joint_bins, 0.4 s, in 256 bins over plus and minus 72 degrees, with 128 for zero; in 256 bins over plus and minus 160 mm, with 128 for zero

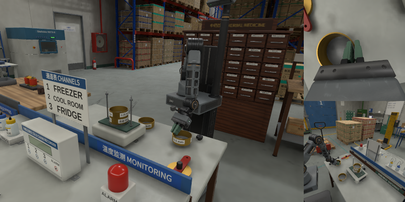R joints -39 45 123 -130 35 -14, 463 224 57, 69 0 -72, 0 -100 0, 7. Torso joints 513. Base. Camera 1232 817 546, -67 -68 -31, -72 69 3

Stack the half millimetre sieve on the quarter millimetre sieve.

140 110 136 136 121 113 0 128 128 128 128
